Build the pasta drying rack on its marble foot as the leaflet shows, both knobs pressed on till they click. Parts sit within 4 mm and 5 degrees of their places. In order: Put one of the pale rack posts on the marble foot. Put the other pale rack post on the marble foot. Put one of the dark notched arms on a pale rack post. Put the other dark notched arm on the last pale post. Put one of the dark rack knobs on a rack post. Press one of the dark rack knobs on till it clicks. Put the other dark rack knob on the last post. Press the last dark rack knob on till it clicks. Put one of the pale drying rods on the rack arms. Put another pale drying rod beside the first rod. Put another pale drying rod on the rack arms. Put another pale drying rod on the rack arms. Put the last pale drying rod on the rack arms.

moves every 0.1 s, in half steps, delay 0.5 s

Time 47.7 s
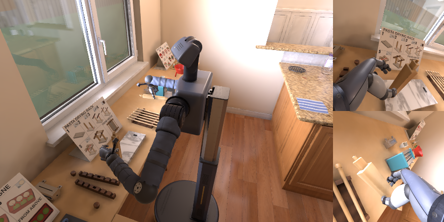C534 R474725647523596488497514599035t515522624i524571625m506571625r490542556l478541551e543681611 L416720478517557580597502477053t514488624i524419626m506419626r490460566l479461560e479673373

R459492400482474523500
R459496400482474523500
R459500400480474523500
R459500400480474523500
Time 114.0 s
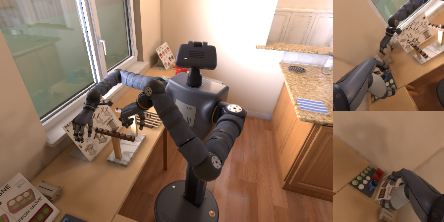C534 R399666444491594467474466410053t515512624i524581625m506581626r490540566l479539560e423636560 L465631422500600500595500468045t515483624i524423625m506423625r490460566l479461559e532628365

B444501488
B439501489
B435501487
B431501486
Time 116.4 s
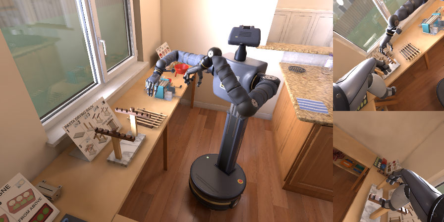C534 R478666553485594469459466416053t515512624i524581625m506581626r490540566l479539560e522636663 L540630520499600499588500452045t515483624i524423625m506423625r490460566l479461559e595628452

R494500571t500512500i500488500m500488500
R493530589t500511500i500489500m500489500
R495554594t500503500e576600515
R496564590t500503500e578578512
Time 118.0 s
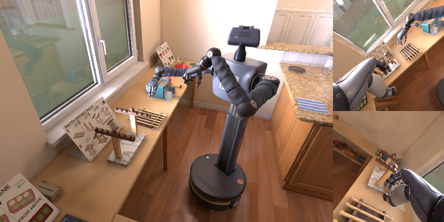C534 R474698602485594469460466415019t515530624i524564626m506564625r490540566l479539559e560678667 L539631520500600500587500452045t515483624i524423625m506423625r490460566l479461559e595629452

R495582569
R493582563
R493576549
R494568532
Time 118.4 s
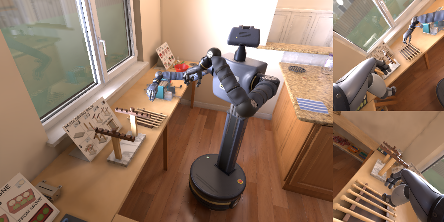C534 R473716618486594469460466415021t515529625i524565625m506565625r490540566l479539559e565683665 L539631520500600500587500452045t515483624i524423625m506423625r490460566l479461559e595629452

R496552514
R497534503
R499516498
hold
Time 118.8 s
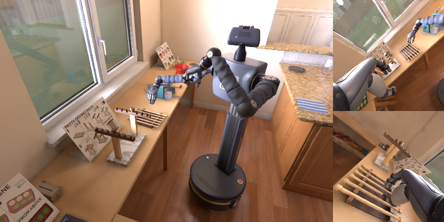C534 R472734633485594469460465415021t515529625i524565625m506565625r490540566l479539559e562686661 L539631520500600500587500452045t515483624i524423625m506423625r490460566l479461559e595628452

R500500500500498500500
R500500500
hold
hold
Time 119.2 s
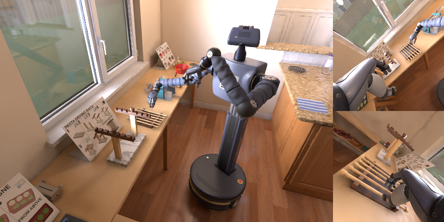C534 R471745637486594469460466415021t515529625i524565625m506565625r490540566l479539559e558689658 L539631520500600500587500452045t515483624i524423625m506423625r490460566l479461559e595628452

hold
R498516492
R496532487501502502500
R495540485
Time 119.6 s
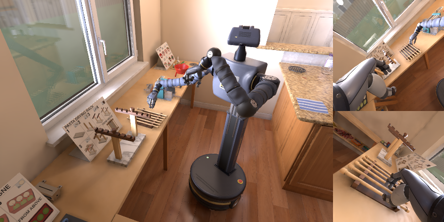C534 R471746637486594469460466415021t515529625i524565625m506565625r490540566l479539559e557689657 L539631520500600500587500452045t515483624i524423625m506423625r490460566l479461559e595628452

R496538487
R497530490
R498522494
R499512496
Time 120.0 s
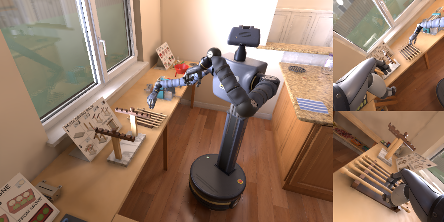C534 R471747637486594469460466415021t515529625i524565625m506565625r490540566l479539559e557689657 L539631520500600500587500452045t515483624i524423625m506423625r490460566l479461559e595628452

R499504498
hold
hold
Rt500506500i500496500m500495500
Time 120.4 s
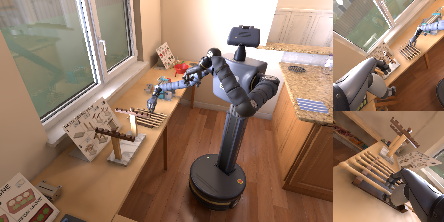C534 R470756634485594469460466415021t515529625i524565625m506565625r490540566l479539559e554692653 L539631520500600500587500452045t515483624i524423625m506423625r490460566l479461559e595628452

hold
Rt500506500i500496500m500495500
Rt500500499i500495500m500495500
Rm500495500
Ri500495500m500494500
Ri500495500m500500499
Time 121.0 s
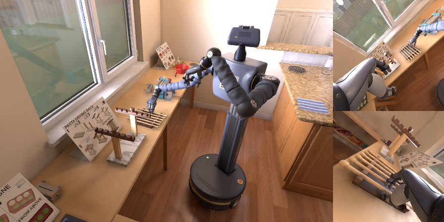C534 R469757633485594469460466415021t515529625i524565625m506565625r490540566l479539559e554693652 L539631520500600500587500452045t515483624i524423625m506423625r490460566l479461559e595628452

Rt500499500i500495500m500501499
Rt500503499i499499499m500497498
Rt501508498i499497498m500494498r500500498l500500498
R501492502t501509498r500500497l501500497
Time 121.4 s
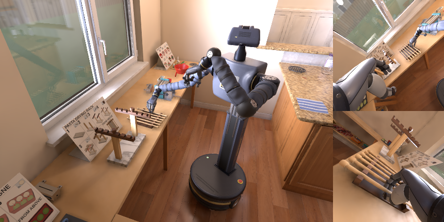C534 R469757633485594469460466415010t515532624i524558625m506558626r490540566l479539559e554693652 L539631520500600500587500452045t515483624i524423625m506423625r490460566l479461559e595628452

R501476502
R500462500r500500497l501501497e513486521
R502456499r500500497
R502458499t500508498l500500498
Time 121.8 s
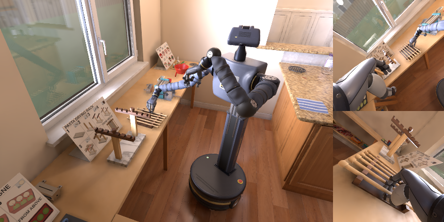C534 R469756633485594469460466415010t515531624i524555626m506556625r490540566l479539559e554693652 L539631520500600500587500452045t515483624i524423625m506423625r490460566l479461559e595628452

R500468500r500500497l500500498
R500482500
R500492500r500501497l500501498
hold
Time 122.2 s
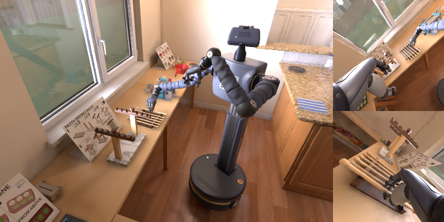C534 R469753633485594469460466415008t515532624i524555625m507555625r490540563l479539557e555691654 L539631520500600500587500452045t515483624i524423625m506423625r490460566l479461559e595628452

hold
R502500499r499501499l500501499
R494490494500502500500
R480472483500506500500
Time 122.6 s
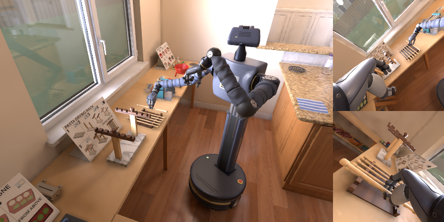C534 R469746633485594469460466415008t515532624i524556625m507555625r491540559l479540553e557689657 L539631520500600500587500452045t515483624i524423625m506423625r490460566l479461559e595628452

R463452472498512501500m499495498r500501499
R452436463499516503500
R444424457499520503500
R441420454499520503500
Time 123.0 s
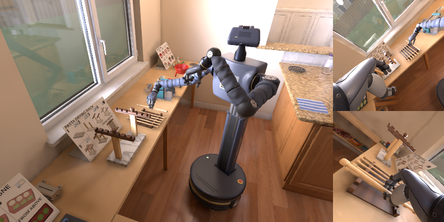C534 R469745633485594469460466415008t515532624i524556625m507555625r490542557l478541552e558689657 L539631520500600500587500452045t515483624i524423625m506423625r490460566l479461559e595628452

R443422454499520503500
R441422454499520503500e467476509
R443422454497520503500e463472510
R443422454497520503500
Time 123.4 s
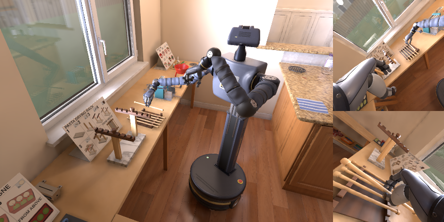C534 R461734627481594470452465419008t515532624i524556625m506555625r490542556l478542551e556688658 L539631520500600500587500452045t515483624i524423625m506423625r490460566l479461559e595628452

R442424452497522503500
R441424450499522503500
R443424447499524503500
R442426445497524505500
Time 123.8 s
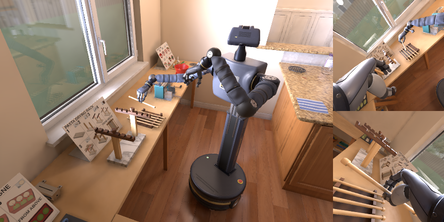C534 R449720618476593473443464427008t515532624i524556625m506555625r490543556l478542551e550684659 L539631520500600500587500452045t515483624i524423625m506423625r490460566l479461559e595628452

R443430443497526503500
R444432438497526503500
R443434435497528503500e438486451
R444438432497530503500e437502430
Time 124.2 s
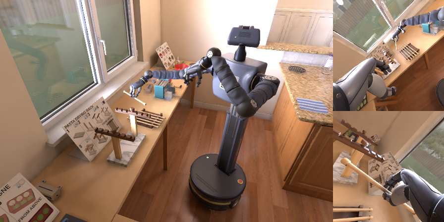C534 R435701607470592476431462438008t515532624i524556625m506555625r490543556l478542551e540677660 L539631520500600500587500452045t515483624i524423625m506423625r490460566l479461559e595628452

R447444427497532503500e439516411
R449452420497534505500
R452464413497536505500
R459476408497536505500
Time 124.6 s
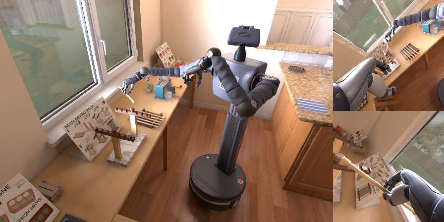C534 R422686595464591481422459453008t515532624i524556625m506555625r490543556l478542551e527669656 L539631520500600500587500452045t515483624i524423625m506423625r490460566l479461559e595628452

R469494407497538503500
R480514406497538503500
R490530404497538505500
R494540405499538504500
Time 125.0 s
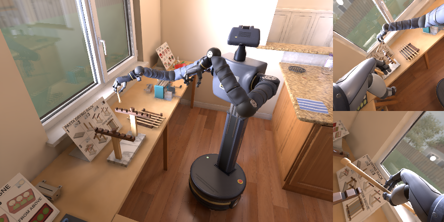C534 R412676581458590487415457470008t515532624i524556625m506555625r490543556l478542551e514671638 L539631520500600500587500452045t515483624i524423625m506423625r490460566l479461559e595628452

R497546406499536503500
R497550406497536503500
R498552417497532503500
R497552434499524503500
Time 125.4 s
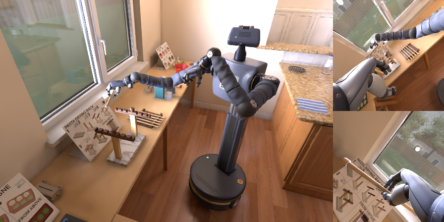C534 R404674560453588499412453498008t515532624i524556625m506555625r490543556l478542551e507674611 L539631520500600500587500452045t515483624i524423625m506423625r490460566l479461559e595628452

R499548458501516502500
R501540483501508502500
R501526497
hold
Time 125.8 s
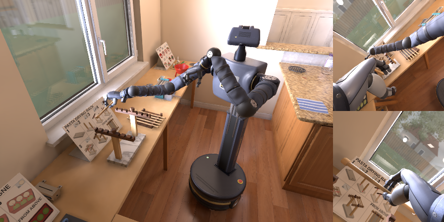C534 R402683541452587510416451523008t515532624i524556625m506555625r490543556l478542551e507672585 L539631520500600500587500452045t515483624i524423625m506423625r490460566l479461559e595628452

hold
Rt499508498
hold
hold
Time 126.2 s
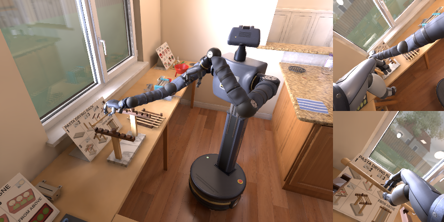C534 R402692533452586515419450531008t515532624i524556625m506555625r490543556l478542551e508666570 L539631520500600500587500452045t515483624i524423625m506423625r490460566l479461559e595628452

hold
hold
R502502499499498498500
R502506499
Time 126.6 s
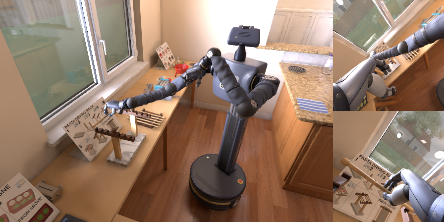C534 R402693533452586515419450531008t515532624i524555625m506555625r490543556l478542551e509666570 L539631520500600500587500452045t515483624i524423625m506423625r490460566l479461559e595628452

R500510500502498499500
R500514500
R501516497
R501514497
R499510496
R498508494502500499500
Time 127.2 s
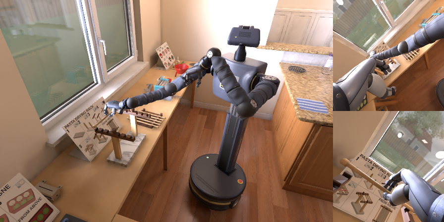C534 R402694533452587514419450530008t515532624i524555625m506555625r490543556l478542551e509667570 L539631520500600500587500452045t515483624i524423625m506423625r490460566l479461559e595628452

R500508494506500498500
R501510496508500498500
R499510498508500498500
R501508502508500498500
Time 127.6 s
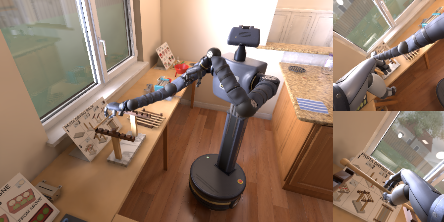C534 R402697533452587515418450529008t515532624i524555625m506555625r490543556l478542551e509667570 L539631520500600500587500452045t515483624i524423625m506423625r490460566l479461559e595628452

hold
R500500500
hold
hold
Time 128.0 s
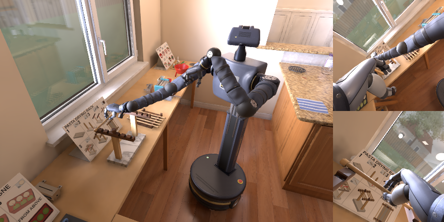C534 R402699532453587518418450528008t515532624i524555625m506555625r490543556l478542551e509664567 L539631520500600500587500452045t515483624i524423625m506423625r490460566l479461559e595628452

hold
hold
hold
Rt500504499i499499499m500498499
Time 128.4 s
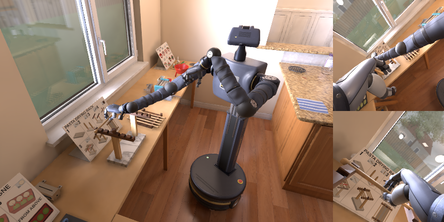C534 R402700533454587521417450526008t515532624i524555625m506555625r490543556l478542551e509662565 L539631520500600500587500452045t515483624i524423625m506423625r490460566l479461559e595628452

Rt499500500i500499500m500499500
Rt500498500i500501500m500502500
Rt500497500i500503500m500503500
Rt500497500i500504500m500504500
R502496499t500496500i500508500m500508500r500499502l500499501
R510478497t500499500i500506500r500497503l500500503
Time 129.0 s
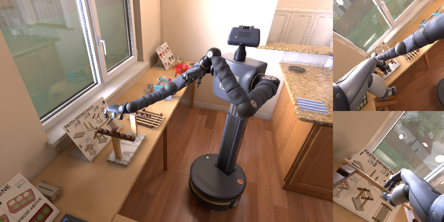C534 R402700533454587521417450526008t515532624i524556625m506555625r490543556l478542551e509662565 L539631520500600500587500452045t515483624i524423625m506423625r490460566l479461559e595628452

R522454495499500498500t500501500r500498506l500499504
R537436505500500494500r500499504
R551430519503502489500r500500503l501497504
R561430533503502482500r500500502l501498503e497526543
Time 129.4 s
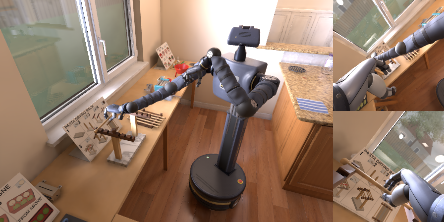C534 R402700533454587521417450526014t515529624i524558625m506558625r490543556l478542551e509662565 L539631520500600500587500452045t515483624i524423625m506423625r490460566l479461559e595628452

R567432543503502478500r500500502l501499503
R567438552503502476500r500500502
R566444560501500477500r500500502
R555460577496490480500l500500501
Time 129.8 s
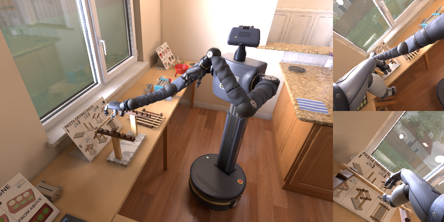C534 R406692532456587520416452526021t515528624i524564625m506565625r490540561l478541555e509668570 L539631520500600500587500452045t515483624i524423625m506423625r490460566l479461559e595628452

R541482592490482482500r500500501
R520504601484476489500
R505520597479472494500
R493532589479470499500
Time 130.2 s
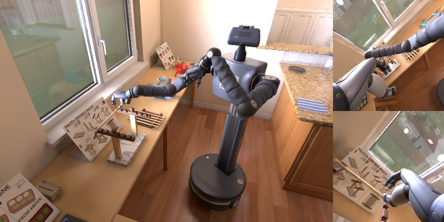C534 R420678541469592522411464526021t515529624i524564625m506565625r490540564l479539559e509673578 L539631520500600500587500452045t515483624i524423625m506423625r490460566l479461559e595628452

R488538580479470501500
R484542575478470503500
R482542573478470505500
R482546573478470505500
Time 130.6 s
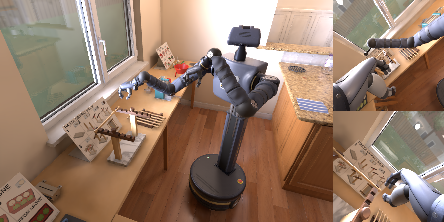C534 R430673558478597512405476517021t515529624i524564625m506565625r490540566l479539560e510680594 L539631520500600500587500452045t515483624i524423625m506423625r490460566l479461559e595628452

R486550572478470505500
R492554572480468504500
R498554572485468505500
R509558573487466506500
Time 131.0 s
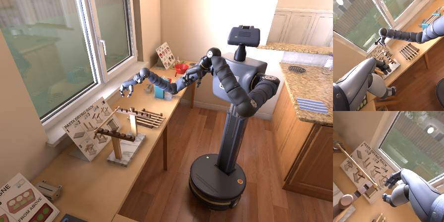C534 R427681575477597492403477499021t515529624i524564625m506565625r490540566l479539560e518688614 L539631520500600500587500452045t515483624i524423625m506423625r490460566l479461559e595628452

R519560572488464508500
R531564568492464509500
R542566564499464509500
R553568558503464510500
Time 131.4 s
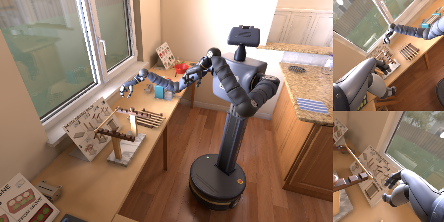C534 R424692590478593472406472481021t515529624i524564625m506565625r490540566l479539560e526691627 L539631520500600500587500452045t515483624i524423625m506423625r490460566l479461559e595628452

R562566553506466511500
R573564548510468511500
R579560541514470510500
R580560539514470510500
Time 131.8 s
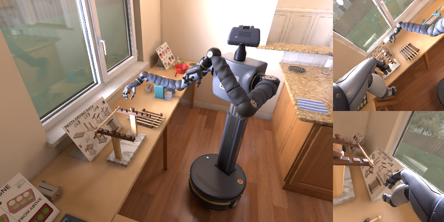C534 R428704605482590459415465460021t515529624i524564625m506565625r490540566l479539560e532691636 L539631520500600500587500452045t515483624i524423625m506423625r490460566l479461559e595628452

R580560537514470510500
R577562536514472510500
R569562532514474510500
R556562524511480507500
